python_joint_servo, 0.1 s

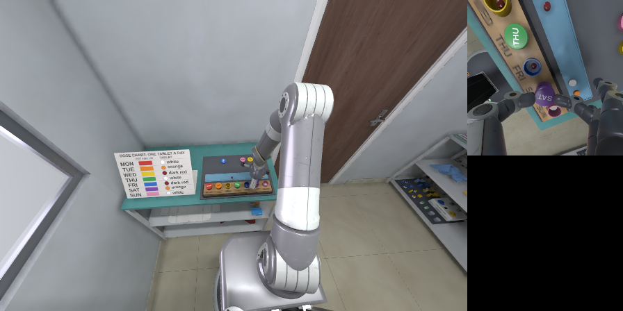R joints 12 40 8 121 -26 21 39, 517 -40 81, 5 -2 -100, 87 -49 5, 32, tips 0 -29 158, 30 97 175, 0 26 161, -30 97 175. Torso joints 875. Base. Camera 17 149 921, 65 -6 -76, -10 -100 0
arm.servo_j([0.205, 0.693, 0.146, 2.112, -0.458, 0.359, 0.673])
arm.gripper.move(0.032)
arm.move_thumb(0.000, -0.029, 0.158)
arm.move_index(0.030, 0.097, 0.175)
arm.move_middle(0.000, 0.026, 0.161)
arm.move_ring(-0.030, 0.097, 0.175)
torso.move(0.875)
base.move(0.000, 0.000, 0.000)

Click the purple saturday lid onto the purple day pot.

arm.servo_j([0.216, 0.690, 0.140, 2.118, -0.465, 0.365, 0.660])
arm.gripper.move(0.017)
arm.move_thumb(0.000, -0.016, 0.152)
arm.move_index(0.030, 0.096, 0.176)
arm.move_middle(0.000, 0.005, 0.150)
arm.move_ring(-0.030, 0.096, 0.176)
